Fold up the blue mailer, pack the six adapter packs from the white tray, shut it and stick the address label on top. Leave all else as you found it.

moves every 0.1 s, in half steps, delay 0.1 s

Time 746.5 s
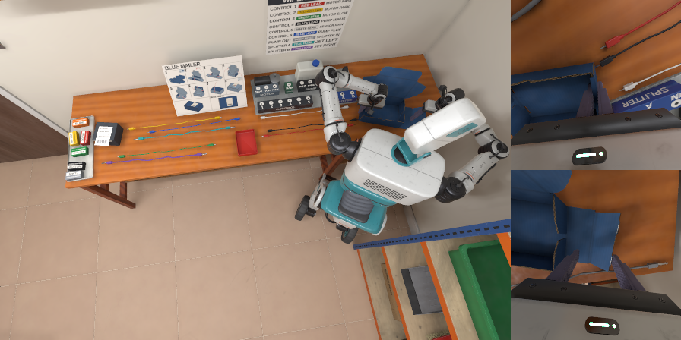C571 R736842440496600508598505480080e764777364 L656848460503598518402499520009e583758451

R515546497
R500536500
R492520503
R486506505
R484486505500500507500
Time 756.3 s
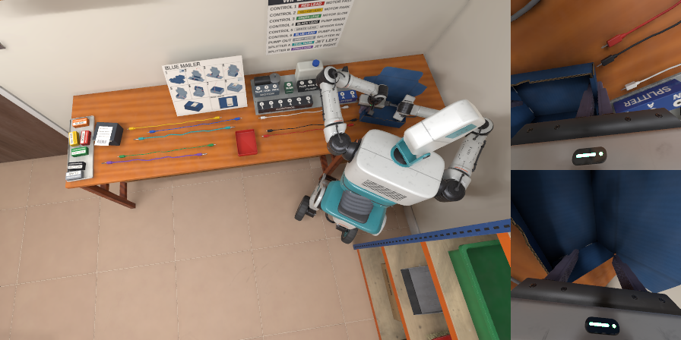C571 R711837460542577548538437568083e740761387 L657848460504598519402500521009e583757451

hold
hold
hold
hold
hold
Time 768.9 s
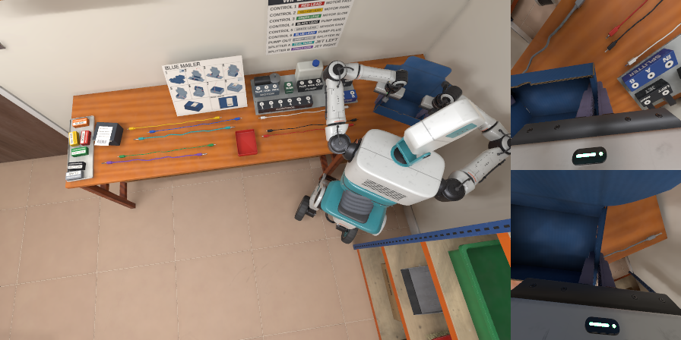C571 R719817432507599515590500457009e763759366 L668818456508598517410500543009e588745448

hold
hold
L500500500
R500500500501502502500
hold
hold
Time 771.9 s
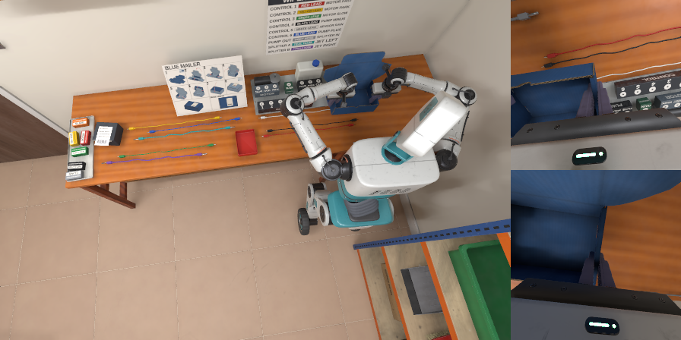C571 R656817459498599517599500511009e729759426 L600818453498598518401500489009e537745403

B500500579
B500500581
L500500500501500502500 B500500582
B500500583
B500500584
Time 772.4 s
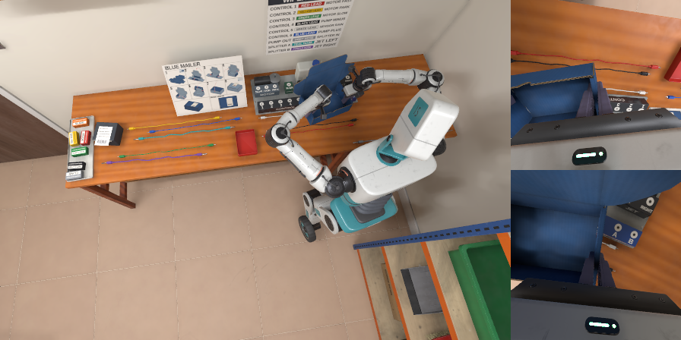C571 R618817458493599515592500540009e697759449 L567818435492598517409500459009e522745368

B500500585
B500500586
B500500586
B500500585
B500500584
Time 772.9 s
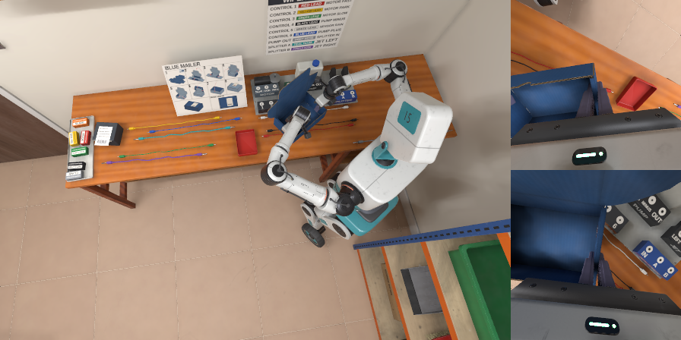C571 R577817442488599512571500570009e650759462 L537818403487598513429500430009e519745320

B500500584
B500500583
B500500581
B500500579
B500500577
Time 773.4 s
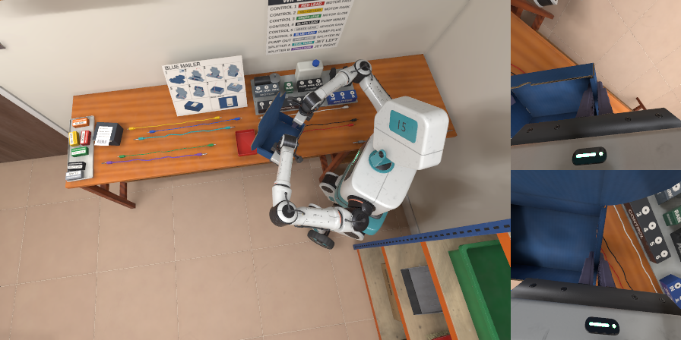C571 R547817417485599508546500589009e611759459 L522818367483598508454500411009e530745283

B500500575
B500500572
B500500570
B500500567
B500500563
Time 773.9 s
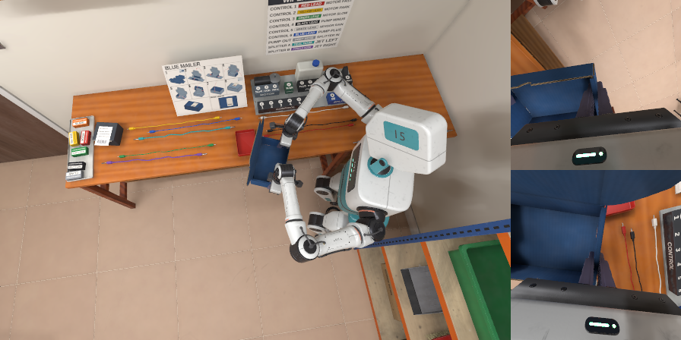C571 R530817391483599504522500598009e584759449 L518818336482598504478500402009e545745260

B500500559
L501498502 B500500556
B500500553
L501500502 B500500548
R500500500500502500500 B500500544
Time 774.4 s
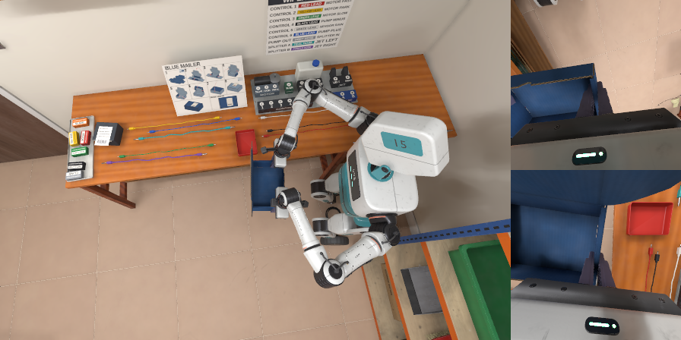C571 R520817362483599499498500600009e557759431 L522818306481598499503499400009e568745238

B500500539
B500500535
B500500530
B500500525
L500500503 B500500520
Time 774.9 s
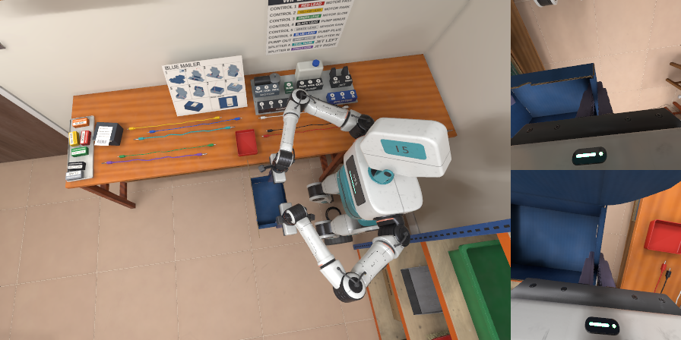C571 R518817347483599497485500599009e547759421 L527818292482598497516500401009e579745231

R498500501 B500500516
R500500503 L500500503500502500500 B500500511
B500500506
B501500501
B504500500
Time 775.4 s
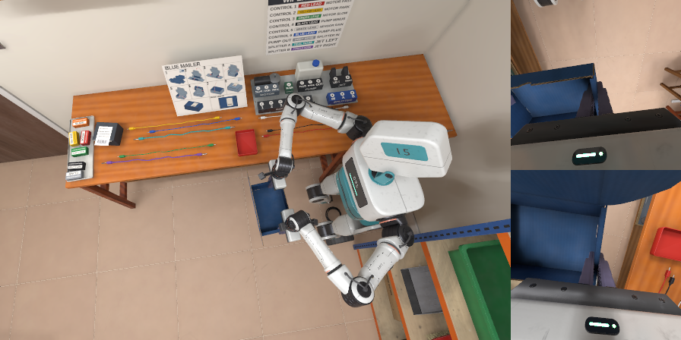C571 R517817341483599497480500598009e543759416 L529818286482598496521500402009e585745228

B508500500
R499500498 B513500500
B517500500
B521500500
B525500500
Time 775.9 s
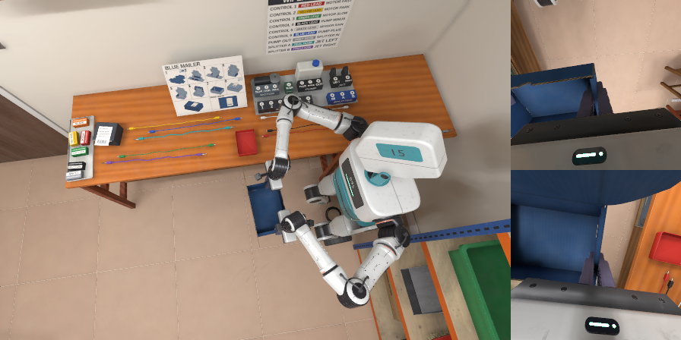C571 R511817340483599497480500598009e535759415 L523818285482598496520500402009e577745226

B529500500
B533500500
B537500500
B540500500
B544500500
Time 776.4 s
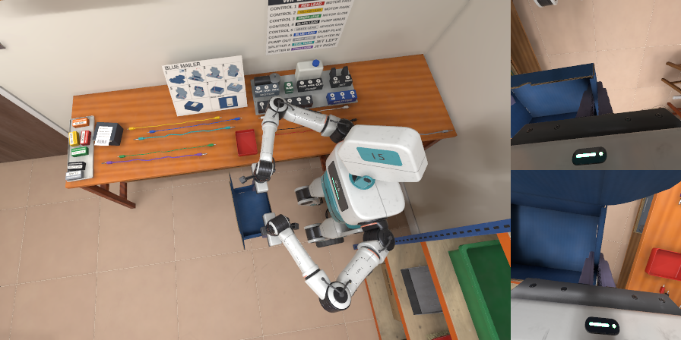C571 R494817336483599497480500598009e517759411 L505818281482598496520500402009e559745222

B547500500
B551500500
B554500500
B556500500
B559500500
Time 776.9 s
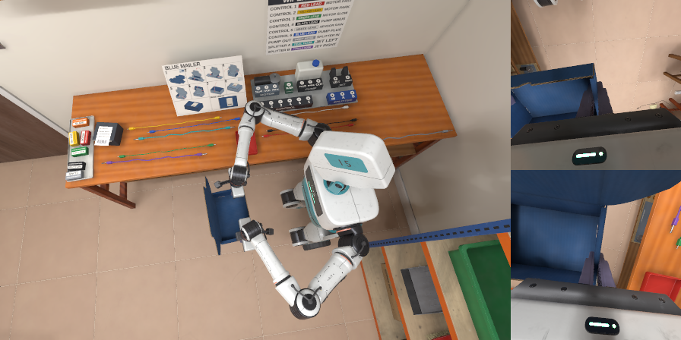C571 R470817331483599497480500598009e495759407 L481818276482598496520500402009e537745218

B562500500
B564500500
B566500500
B568500500
B570500500
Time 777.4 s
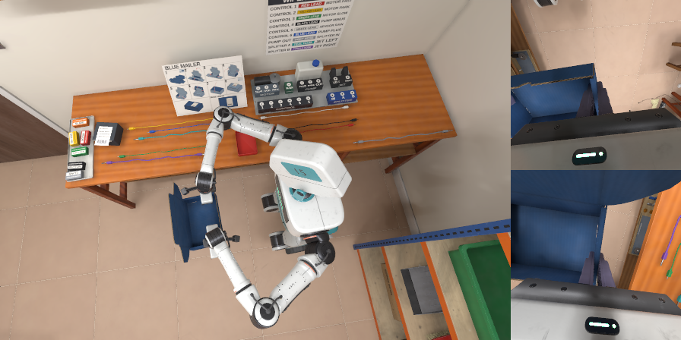C571 R432817324483599497480500598009e454759398 L444818269482598496520500402009e496745210

B571500500
B572500500
B573500500
B574500500
B574500500
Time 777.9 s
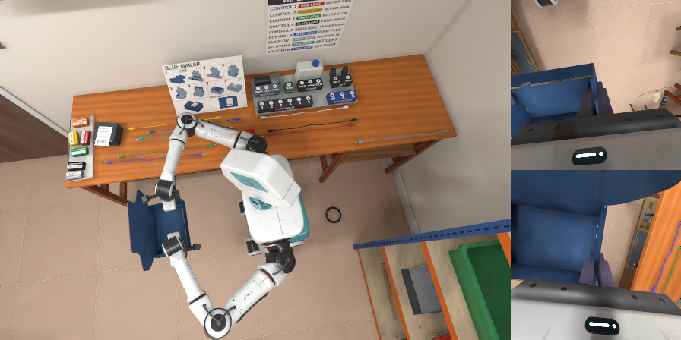C571 R397817317483599497480500598009e423759392 L409818262482598496520500402009e464745204

B574500500
B575500500
B575500500
B574500500
B573500500
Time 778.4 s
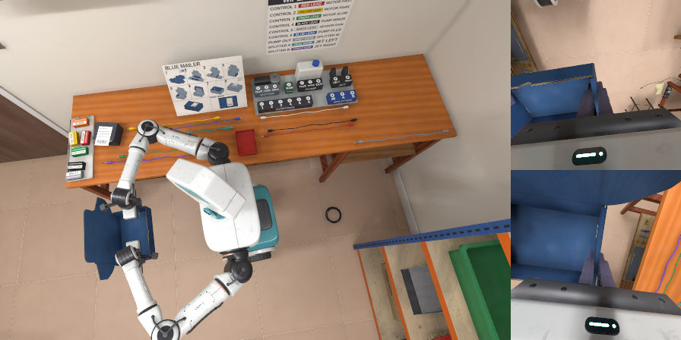C571 R352817308483599497480500598009e374759383 L364818253482598496520500402009e416745194

B571500500
B570500500
B569500500
B568500500
B566500500
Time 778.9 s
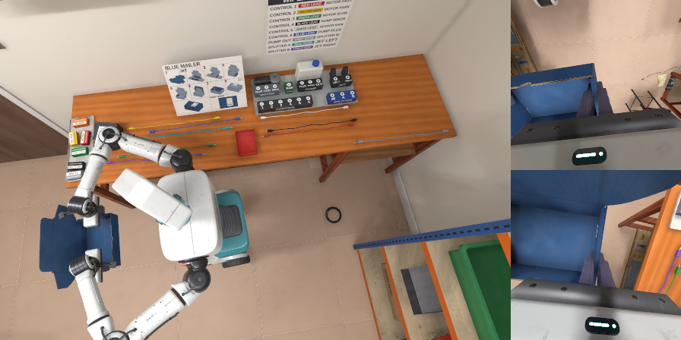C571 R318817301483599497480500598009e343759376 L329818246482598496520500402009e385745188

B563500500
B561500500
B558500500
B555500500
B553500500
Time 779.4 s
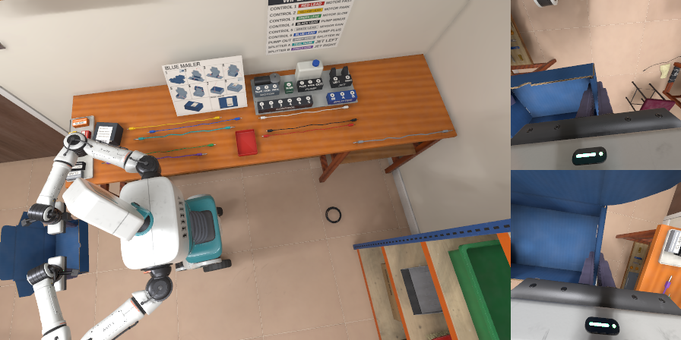C571 R281817294484599497480500598009e304759368 L292818239482598496520500402009e345745180

B550500500
B546500500
B542500500
L501498502 B539500500
B536500500
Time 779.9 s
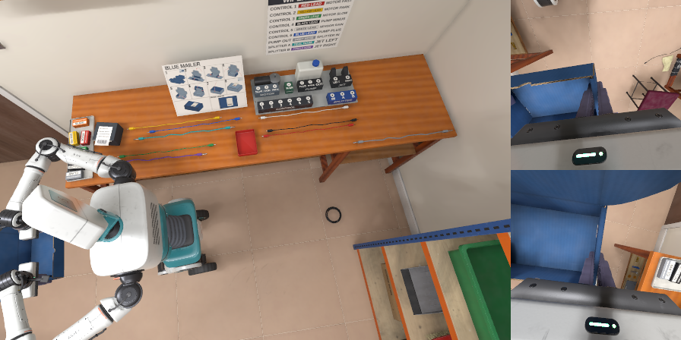C571 R258817289484599497480500598009e283759364 L269818234482598496520500402009e325745176

B532500500
B527500500
B523500500
B520500500
B516500500
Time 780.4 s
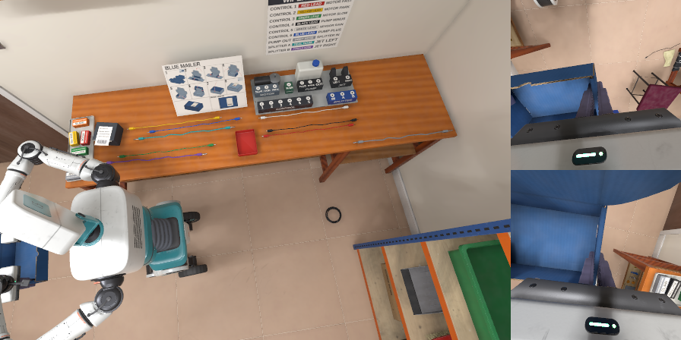C571 R240817285483599497480500598009e265759361 L252818231482598496520500402009e306745172

B511500500
B506500500
hold
B501500497
B501500491
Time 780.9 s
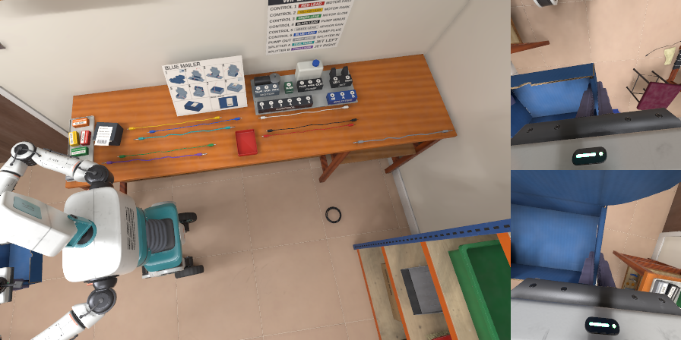C571 R236817285484599497480500598009e262759360 L247818230482598496520499402009e303745172

B501500484
B501500478
B502500472
R498500501 B503500466
R498500501 L500500503 B503500460
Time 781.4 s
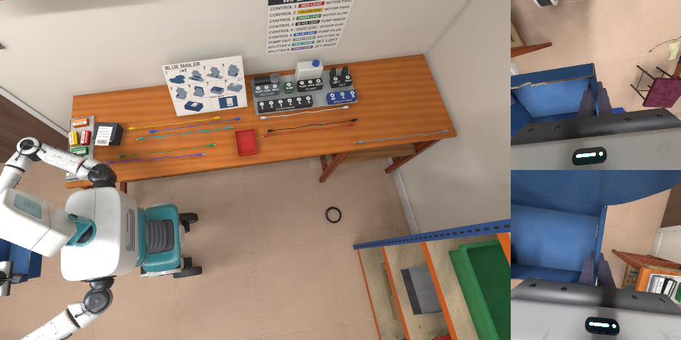C571 R236817294483599498488500599009e269759369 L243818239482598497512500401009e292745177

B503500454
B503500449
B503500444
R500500500 B504500440
B504500435
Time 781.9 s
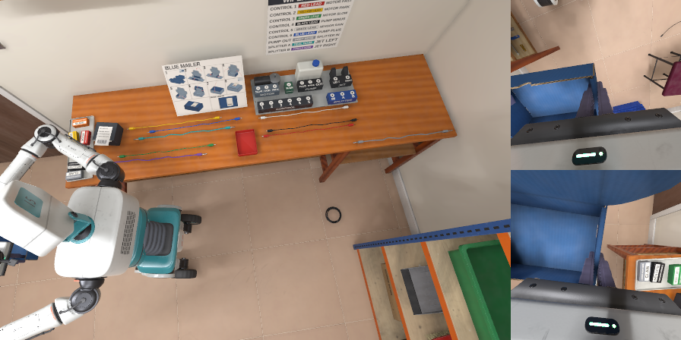C571 R238817315483599501505500600009e282760382 L236818259481598500495500400009e276745189

B504499431
L501500502 B504499428
B505500425
R500498500500502500500 B505500422
B505500420
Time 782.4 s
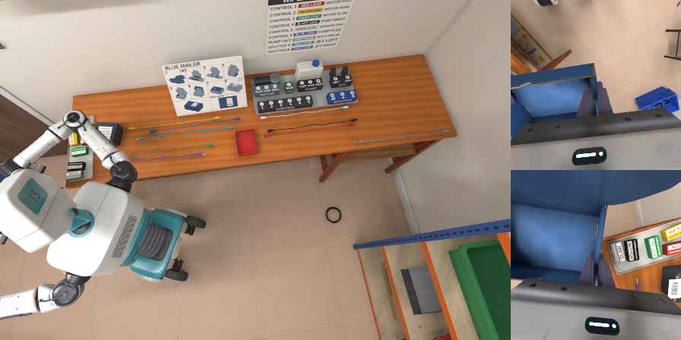C571 R250817346484599505531500595009e310760399 L233818293482598505469499405009e252745214

B505500418
B505500417
R500500500 L500500500 B505499416
B505499416
B505499416
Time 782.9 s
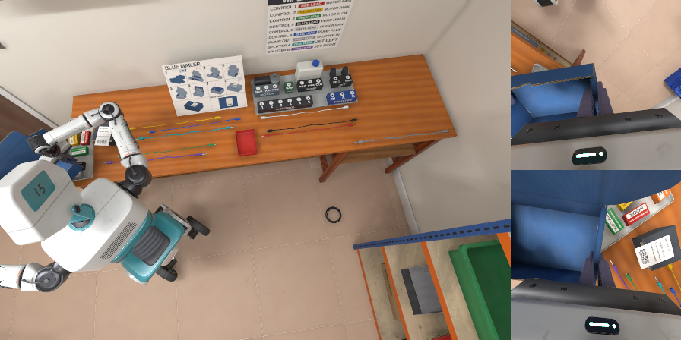C571 R276817379487599510562500578009e354760408 L241818335485598511438500421009e231745259

B505500417
B505500419
B505500421
B505500423
B505500426
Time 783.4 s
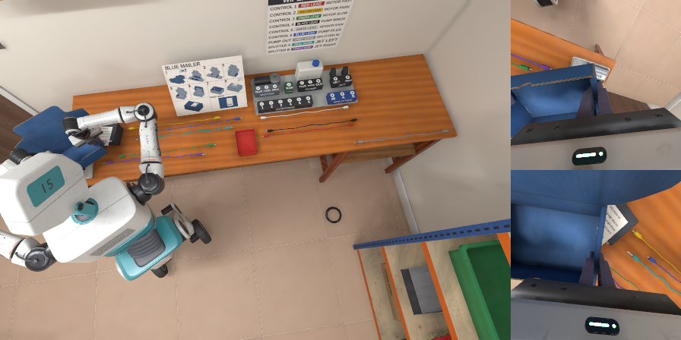C571 R307817400491599514583500555009e390760404 L261818369489598515417499444009e228745299

B505499429
B504499432
B504500436
B503500441
R497498500 B503500446
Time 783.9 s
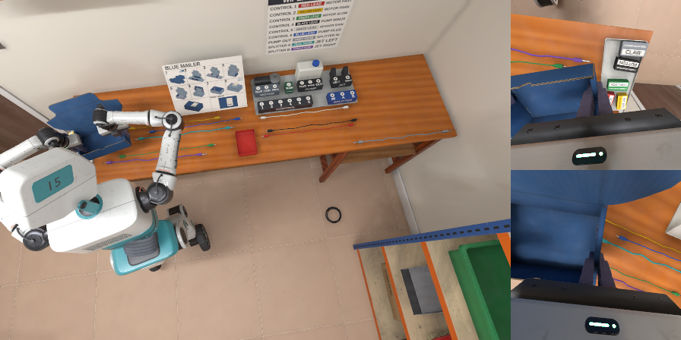C571 R335817409494599516594500534009e414760394 L283818390493598517406499466009e233745326

B503500451
B503500456
B502500462
R498500501 B502500468
L499500498 B502500474
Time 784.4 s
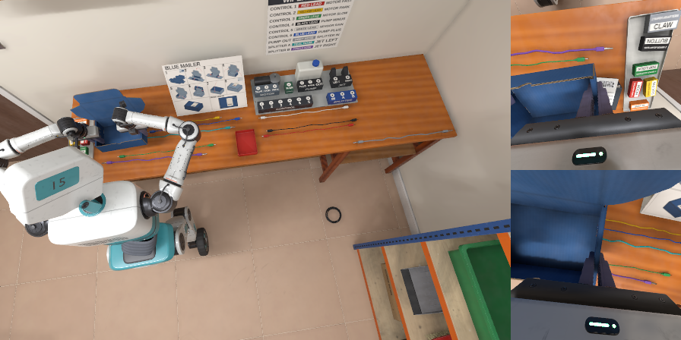C571 R358817411497599517599500515009e434759381 L303818402497598518401499484009e243745350

B502500480
B501500486
R497498500 L499498498 B500500493
hold
hold
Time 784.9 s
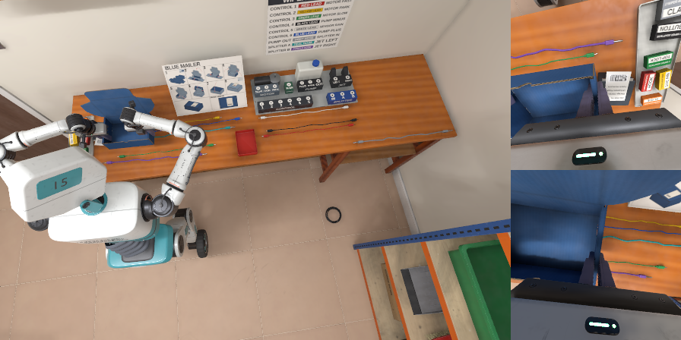C571 R365817411498599517600500510009e437759377 L309818405498598518401499490009e245745355

hold
hold
R500498500 L500500500500500500500
R500498500500500500523
hold
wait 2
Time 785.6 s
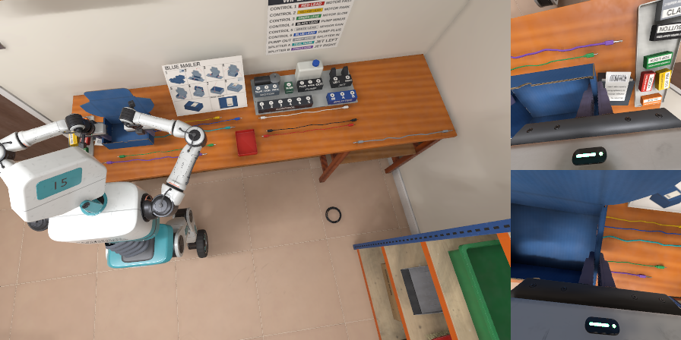C571 R365817411499599517599500510009e437759377 L309818405498598518401500490009e245745355

hold
hold
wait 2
R500494500
R500462500
R500426500
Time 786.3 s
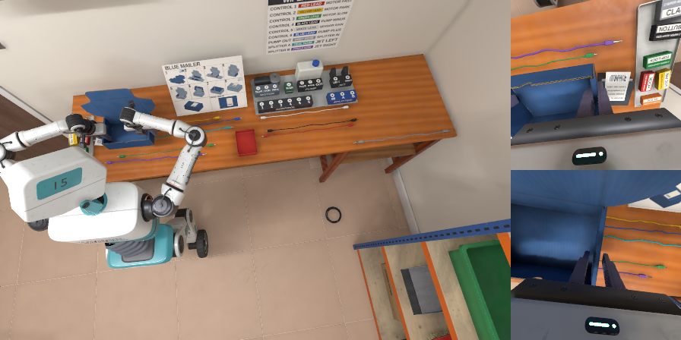C571 R365815411498599517600500510032e437758377 L309818405497598518401499490009e246745355

R499414498
R505422496500500503540
R531446488498500514540
R558470477496500528540
R567488473494500549540
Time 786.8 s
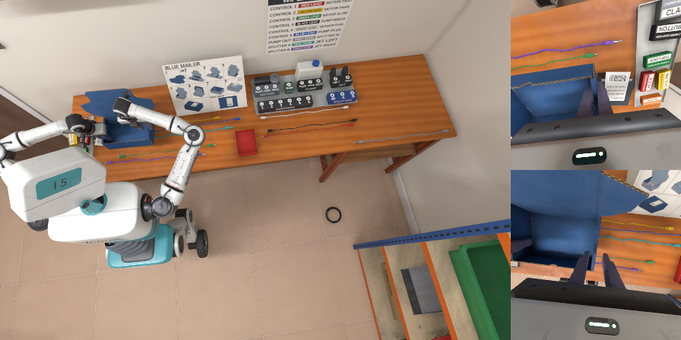C571 R367797409494598516599505510032e440752374 L309818405498598518401499490009e246745355

R563496474491500569540
R550514481490498577538
R539530489490498577500 L504500499
R529540496490498577500 L524510502
R526544501490500577500 L548520507500498500500
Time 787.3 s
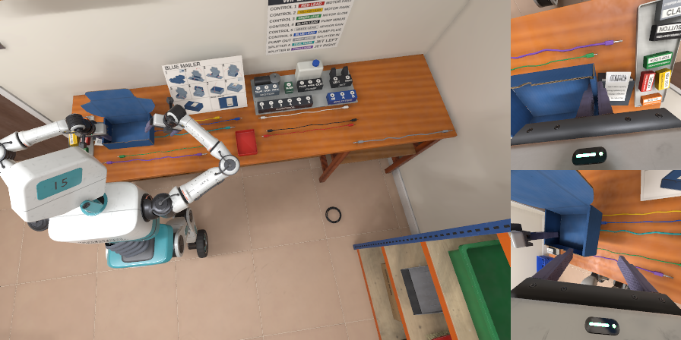C571 R383800403432573508573567508110e477774340 L310818405498598518401499490009e247745356

R528548504490500577500 L567530510500496500500
R534550505491500576500 L571538510502496499500
R538554504492500570500e496540498 L551536505
R538558504493500562500e484552522 L524526502
R526554506498502538500 L507512502
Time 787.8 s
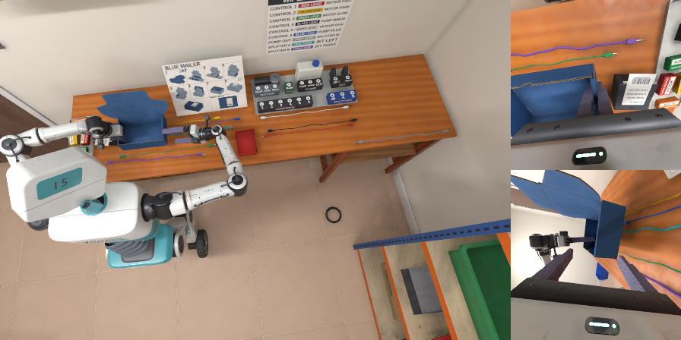C571 R392814404401512505512599501110e479785333 L325827406497598518401499487009e260748364

R511550505499500516500
R487534502
R472518503500500500500
R478508501
hold
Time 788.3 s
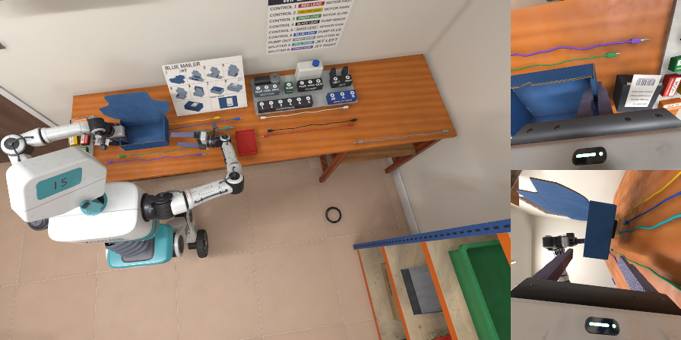C571 R392823406400499505499600500110e476791337 L325828407497598518401499487009e260749364

hold
hold
hold
R500498500
R500496500
hold
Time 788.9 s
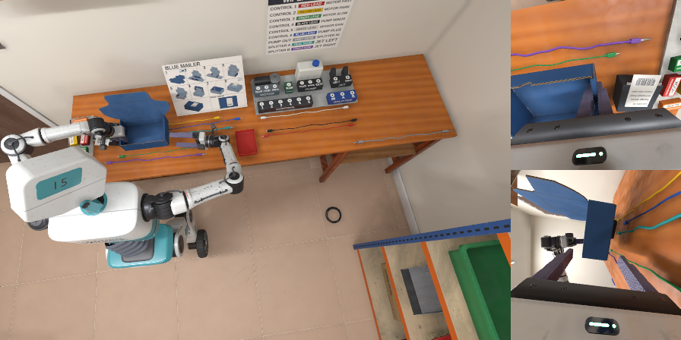C571 R391823406400500505500600500110e476791337 L325828407497598518401499487009e259748364

hold
hold
R478500501
R458500504
R449500505
R449502505
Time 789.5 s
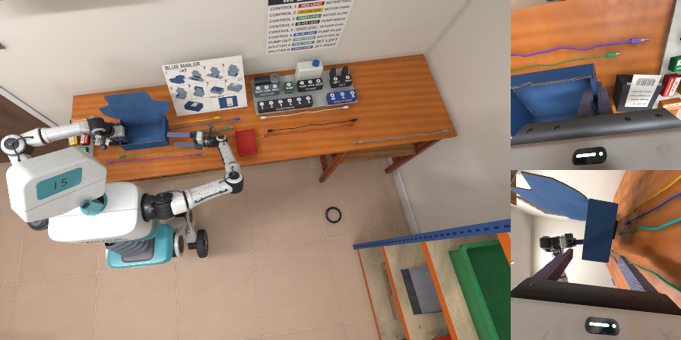C571 R387823406400500505500600500110e475792338 L325828407497598518401499487009e259748364

R455502503
R465500503
R481498501
R493500500
hold
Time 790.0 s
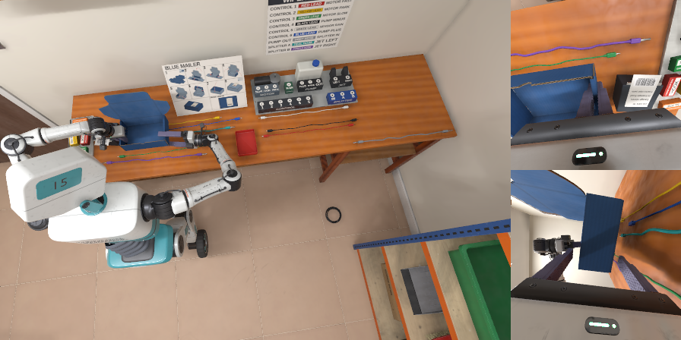C571 R376823407400500505500600500110e473795341 L325828407497598518401499487009e260748364

R500500500500500500460
R502500499500500500460
R502500499500500500460
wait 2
R500500500500500500460
R500500500500500500490
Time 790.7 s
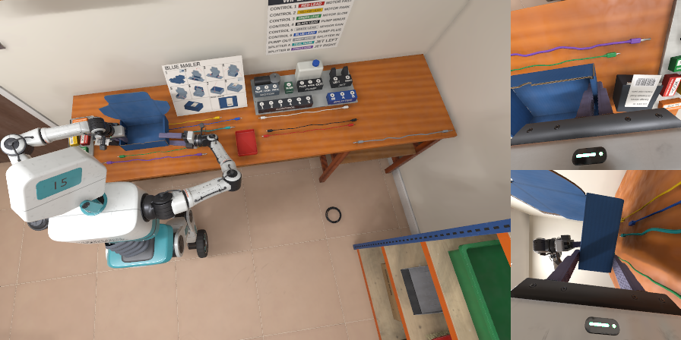C571 R376823407400500505500600500075e473795341 L325828407497598518401499487009e259749364

R500500500500500500490
R500500500500500500490
hold
R500498500500500500490
R500498500500500500490
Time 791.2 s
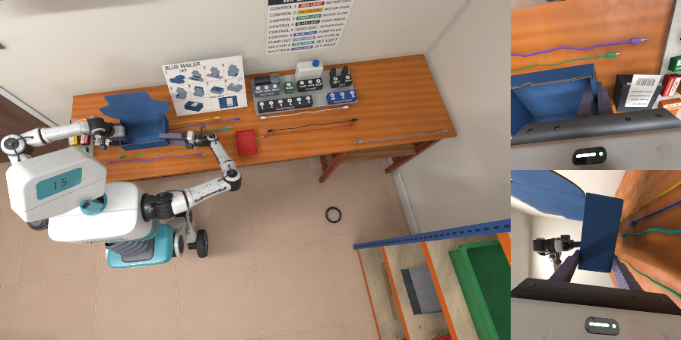C571 R376823407400500505500600500074e473794341 L325828407497598518401499487009e259748364

R500500500500500500490
hold
hold
hold
hold
hold
L500500500500500500523
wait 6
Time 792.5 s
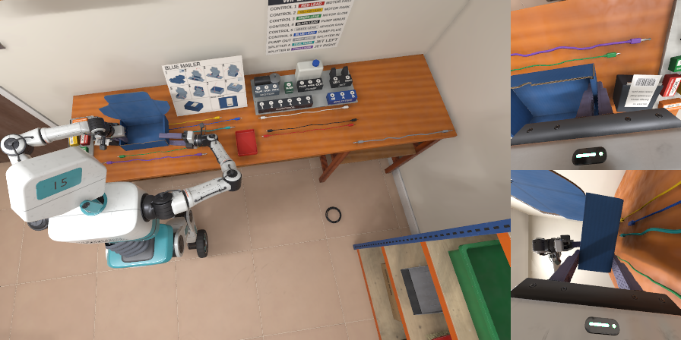C571 R376823407400500505500600500073e473794341 L325828407497598518401500487009e259749364

hold
hold
hold
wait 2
L500494500
L500468500
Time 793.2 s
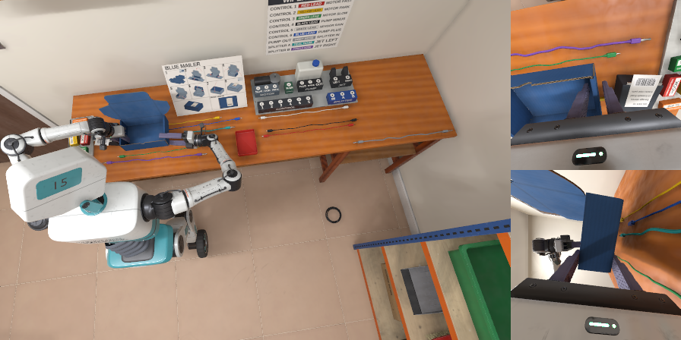C571 R376823407400501505501600500073e473794341 L325828407497598518401500487032e259748364

L500438500
L496422498501504502500
L488422497500514503500
L466440490499534508500
L441464484499558513500
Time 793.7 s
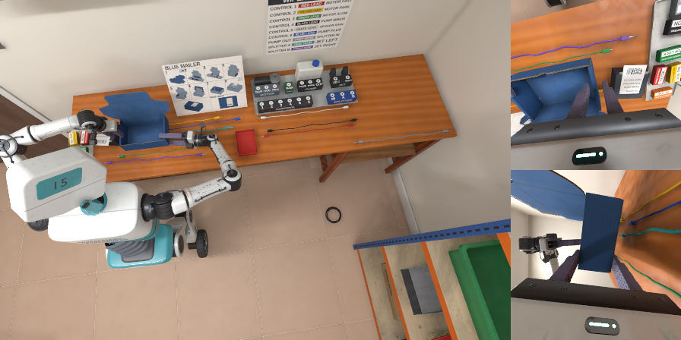C571 R376823407400500505500600500073e473794341 L323810406497598519400498496032e258742361

L426484480500578517500
L419496480500592520500e432508458
L421504483499600523500
L425508488499600523500
L427514492498600524500
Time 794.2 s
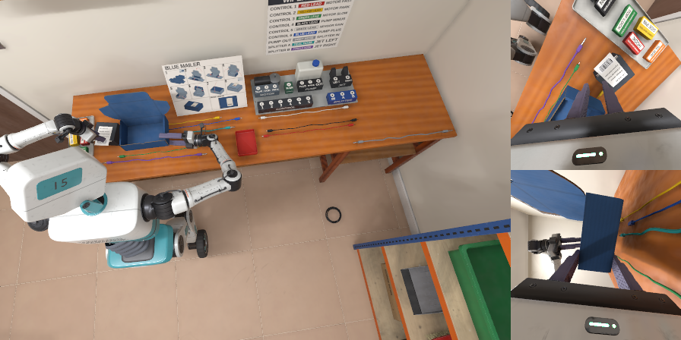C571 R376823407400501505501600500073e473794341 L301808401497597523437480575032e238745349

L431518494498600524540
L435522496495600521540e452526458
L434524498494602519540e458526459
L433524497491602519540e466524463
L432524495491600519524
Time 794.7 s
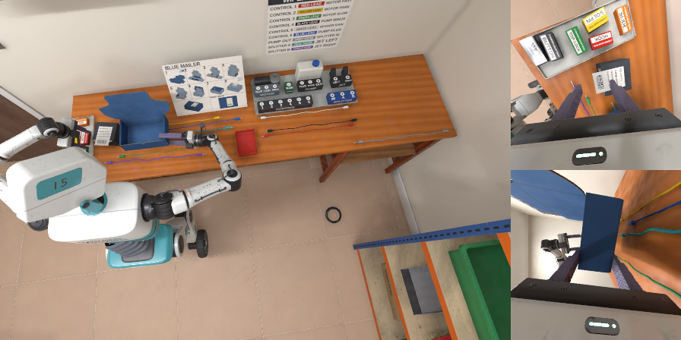C571 R376823407400501505501600500073e473794341 L284813400499598522520479596072e227751340

L429526495491600519500
L422528495491600519500
L415536495490598520500
L416544497491590519500
L436554497494564512500e486518478
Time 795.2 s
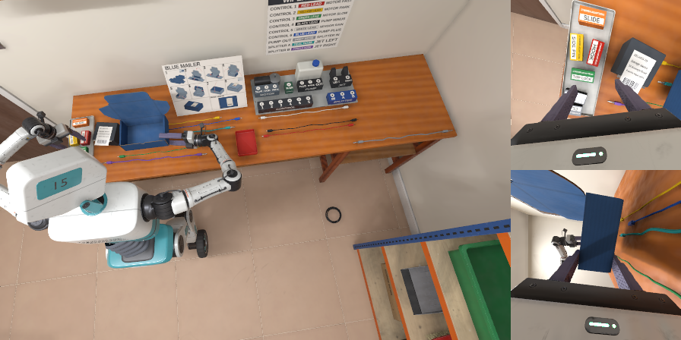C571 R376823407400501505501600500073e473794341 L260823399499599513594497533092e218761329

L460556497498534507500
L482536499
hold
L500500500500500500500
hold
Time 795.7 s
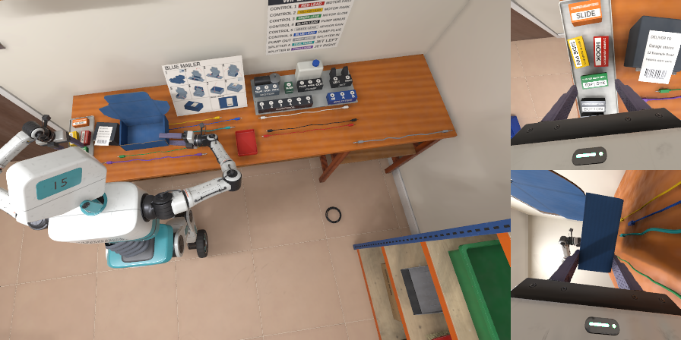C571 R376823407400501505501600500073e473794341 L255831399498599512598500518092e217763327

hold
L497524502
L494548502500502500500
L493558500
L494554499
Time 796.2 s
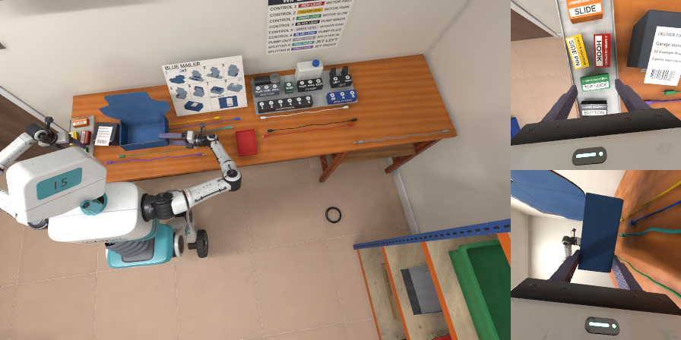C571 R376823407400501505501600500073e473794341 L254838399498599512598500518092e217764327

L497548500501500502500
L500538500
L502520499
hold
hold
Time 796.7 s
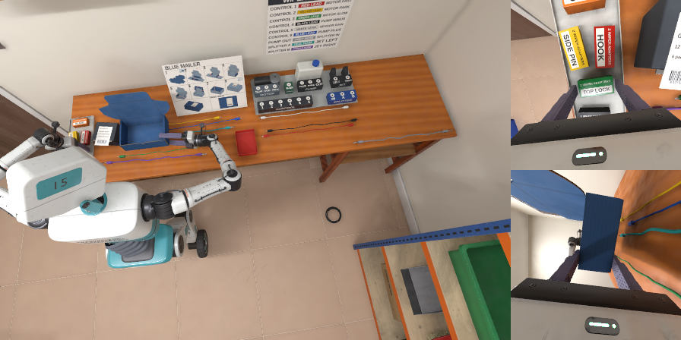C571 R376823407400501505501600500073e473794341 L254848399498599512598500518092e217768327

L500498500500500500481
hold
hold
hold
hold
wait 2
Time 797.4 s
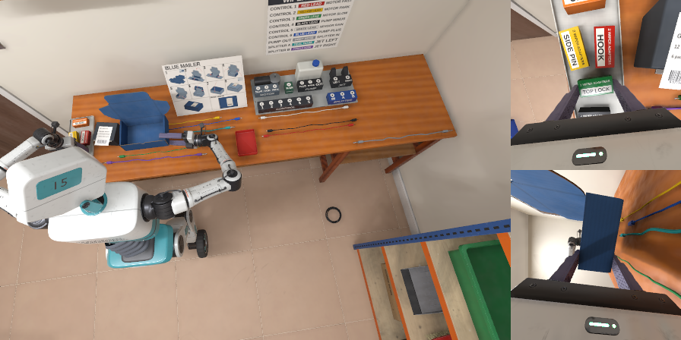C571 R376823407400501505501600500073e473794341 L254847399497599512598500518080e217768327

hold
L500468500500500500491
L501432502
L500402500e501464494
L500386500
L504380502
